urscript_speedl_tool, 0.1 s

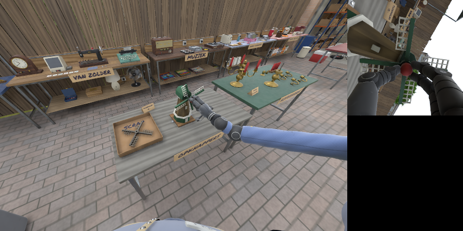R 136 494 691, -52 0 85, -34 -92 -21, 20, tips 0 -21 176, 15 23 178, -15 20 177. Base. Camera 766, 0 68 74, 100 1 0

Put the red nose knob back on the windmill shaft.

speedl(in_tool([0.005, -0.001, 0.001, -0.09, -0.07, 1.92]), a=5)
rq_move(247)
set_thumb([0.000, 0.000, 0.000])
set_index([0.000, 0.000, 0.000])
set_middle([0.000, 0.000, 0.000])
set_base([0.000, 0.000, 0.00])
